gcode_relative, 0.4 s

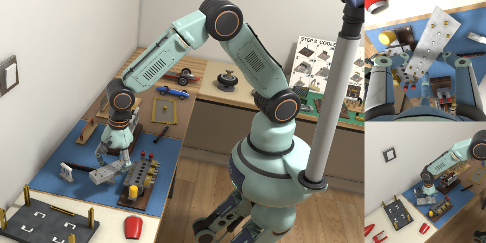R 499 46 102, 1 0 -100, 48 -87 0, 54, tips 0 -37 147, 25 17 146, -33 19 146. Base. Camera 589 962 851, -25 -81 -52, -97 21 14

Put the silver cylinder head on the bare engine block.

G91 G1 X-40.1 Y-13.1 Z10.7 A-0.2 B0.2 C16.6 S38.5
